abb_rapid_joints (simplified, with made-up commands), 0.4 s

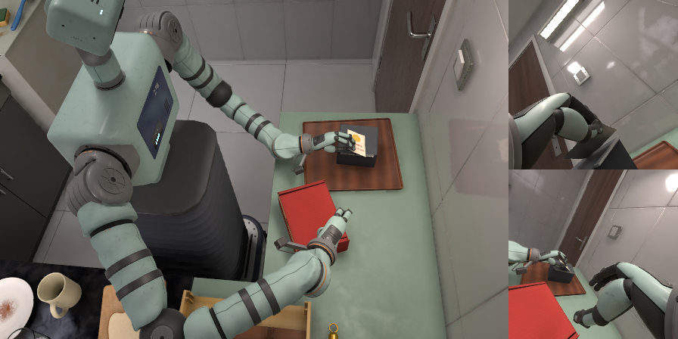R joints 43 61 -46 94 130 -43 -22, 502 -166 1012, -3 51 -86, 64 67 38, 46, tips 13 10 105, 18 69 105, 4 69 105. L joints 17 15 -37 83 -73 -53 130, 557 125 914, 88 -3 -47, -47 -18 -87, 0, tips 13 -38 103, 16 -45 105, 4 -46 104. Torso joints 326. Base. Camera 472 -558 1873, -17 52 -84, 98 13 -12
T_ROB_R: MoveAbsJ [43.2,61.3,-45.8,94.2,129.9,-43.4,-22.1], v10, fine, tool0;
T_ROB_R: g_MoveTo 46.3;
T_ROB_R: Set_thumb [12.5,9.7,104.8];
T_ROB_R: Set_index [17.8,68.5,105.2];
T_ROB_R: Set_middle [3.6,68.7,104.9];
T_ROB_L: MoveAbsJ [16.9,14.6,-37.1,82.8,-73.3,-52.8,129.7], v10, fine, tool0;
T_ROB_L: g_MoveTo 0.0;
T_ROB_L: Set_thumb [12.7,-37.6,103.1];
T_ROB_L: Set_index [16.0,-44.6,105.1];
T_ROB_L: Set_middle [4.0,-46.1,104.4];
Set_torso [326.3];
Set_base [0.0,0.0,0.0];

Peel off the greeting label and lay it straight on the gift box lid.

T_ROB_R: MoveAbsJ [43.1,61.2,-45.8,94.0,130.0,-43.5,-22.3], v10, fine, tool0;
T_ROB_R: g_MoveTo 46.2;
T_ROB_R: Set_thumb [12.7,9.2,104.2];
T_ROB_R: Set_index [17.9,68.9,105.5];
T_ROB_R: Set_middle [3.1,69.6,105.4];
T_ROB_L: MoveAbsJ [16.1,17.2,-34.8,92.9,-63.2,-50.5,116.9], v150, fine, tool0;
T_ROB_L: Set_thumb [14.7,-49.6,98.1];
T_ROB_L: Set_index [17.1,-33.3,100.0];
T_ROB_L: Set_middle [4.0,-43.1,102.4];
Set_torso [327.4];
Set_base [0.0,0.1,0.0];
